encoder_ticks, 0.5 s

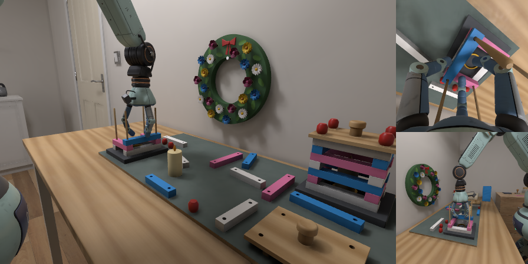R joints -17 26 110 -5 39 -71, 412 130 92, -5 -3 -100, -5 100 -3, 46, tips 0 -31 147, 26 16 146, -27 15 147. Torso joints 268. Base. Camera 53 -525 283, 67 70 -25, 73 -69 1
1851,2346,3303,1987,2494,1239,46,0,-31,147,26,16,146,-27,15,147,268,0,0,2048

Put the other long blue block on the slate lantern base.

1886,2220,3270,2020,2644,1282,46,0,-31,146,27,16,147,-27,16,147,268,0,0,2048
